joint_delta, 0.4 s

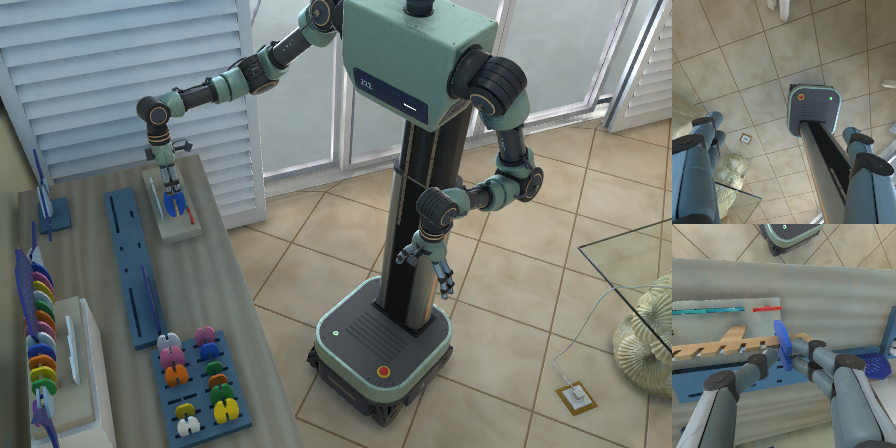R joints 14 40 74 50 -89 -77, 491 -470 193, 9 19 -98, 38 90 21, 14, tips 0 -15 146, 12 16 147, -12 16 147. L joints -27 12 138 11 -110 99, 260 259 219, 0 0 -100, 0 -100 0, 126, tips 0 75 145, 12 -74 147, -12 -74 147. Torso joints 918. Base. Camera 1125 730 1375, -52 -46 -72, -68 73 3

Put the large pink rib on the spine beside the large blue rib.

R500512520511486513497t500503499i500499500m500499500
